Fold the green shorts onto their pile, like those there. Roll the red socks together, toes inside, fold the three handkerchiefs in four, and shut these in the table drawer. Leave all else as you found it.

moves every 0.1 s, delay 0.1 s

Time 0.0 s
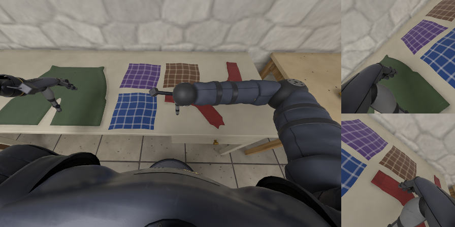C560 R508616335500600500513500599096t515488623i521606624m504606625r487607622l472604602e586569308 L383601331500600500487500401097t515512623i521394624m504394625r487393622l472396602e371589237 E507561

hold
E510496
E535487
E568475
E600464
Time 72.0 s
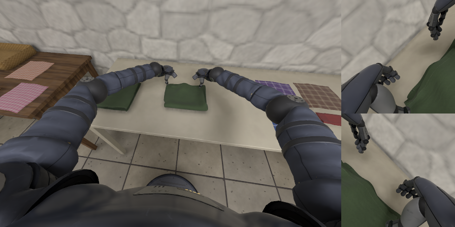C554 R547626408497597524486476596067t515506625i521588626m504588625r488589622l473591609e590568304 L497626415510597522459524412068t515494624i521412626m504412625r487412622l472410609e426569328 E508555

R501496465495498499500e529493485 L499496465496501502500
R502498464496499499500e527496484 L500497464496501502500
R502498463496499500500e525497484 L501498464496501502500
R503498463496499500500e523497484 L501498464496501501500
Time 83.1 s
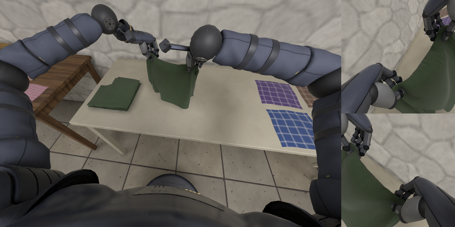C554 R516571362502597523514477596003t520542622i524562627m504559625r487555622l473554609e588539307 L475571386516598514423521440000t519455622i526439626m504445624r487448622l473446609e390545313 E508555

R473499485499508500500i495476490e467495512 L484500502499509502500
R472500485500508500500m500490495r500497499e466489510 L485499501499509501500
R472500484500508499500e466478506 L486499501499509501500
R471499484499507499500e465470502 L486499500499510501500
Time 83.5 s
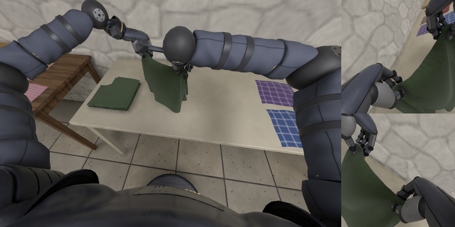C554 R504572355505597522526477594001t519543622i516562626m504557625r488553622l473554609e573534311 L468571386515598510415519450000t519455621i526439626m504445624r487448622l473446609e389546312 E508555

R471499485499507500500e463469499 L486500500499510501500
R471499486499508500500e462471497 L487499500499509502500
R471499487499508500500e460477496 L488499499499509502500
R471499487500508500500e461489497 L488499499499509501500
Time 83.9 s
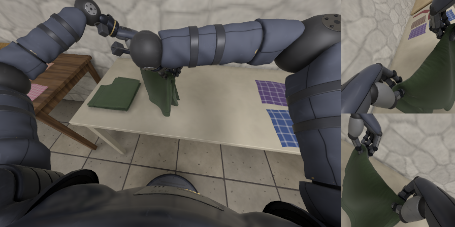C554 R491571349508598520536478591001t519544622i516562626m504557625r487553622l473554609e556522310 L462571387515599507409516463000t519455622i526438626m504445624r487448622l473446609e390547313 E508555

R470499487500508500500e462498498 L488500499499509501500
R472499488499507500500l500499500 L489500498499509501500
R483499492499504500500 L493499498
R495500497 L498499499500502501500
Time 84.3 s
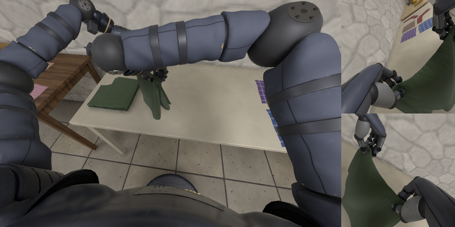C554 R479571344510598518546479586001t519544622i516562626m504557625r487553622l473554609e542522309 L457571386514599504404515475000t519455622i526438626m504445624r487448622l473446609e391547314 E508555

hold
hold
hold
hold
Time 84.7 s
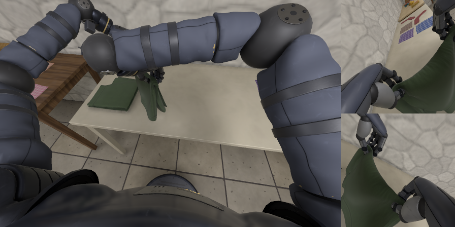C554 R478571344510598518546479586001t519544622i516562626m504557625r487553622l473553609e542522309 L457571386514599504404514475000t519455621i526438626m504445624r487448622l473446609e391547314 E508555

R499499499
L499499500
hold
L500499499
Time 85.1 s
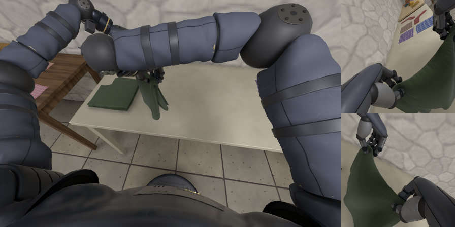C554 R478571344510598518546479586001t519544622i516562626m504557625r487553622l473553609e542522309 L457571386514599504404514475000t519455621i526438626m504445624r487448622l473446609e391547314 E508555

hold
hold
hold
B500500498
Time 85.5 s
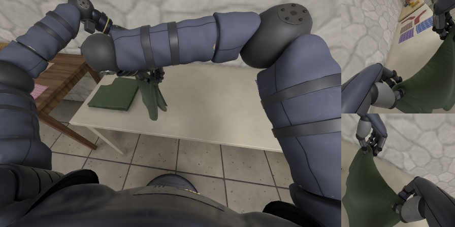C554 R478571344510598518546479586001t519544622i516562626m504557625r487553622l473553609e542522309 L457571386514599504404514475000t519455621i526438626m504445624r487448622l473446609e391547314 E508555

B500500494
B500500487
B500500480
L502499500 B500500473
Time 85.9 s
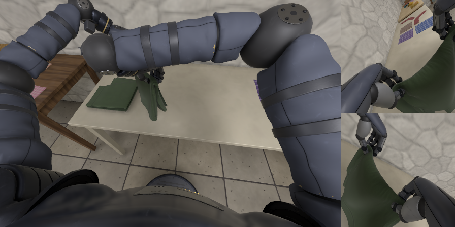C554 R478571344510598518546479586001t519544622i516562626m504557625r487553622l473553609e542522309 L457571386514599504404514475000t519455621i526438626m504445624r487448622l473446609e392547314 E508555

B500500468
L502499500 B500500462
B500500457
R501499500 B500500451
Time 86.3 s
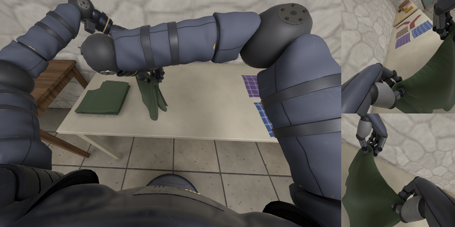C554 R478571344510598518546479586001t519544622i516562626m504557625r487553622l473553609e544522308 L457571386514599504404514475000t519455621i526438626m504445624r487448622l473446609e393547316 E508555

R502499500500501500500 B500500446
B500500441
L502500500 B500500436
B500500432
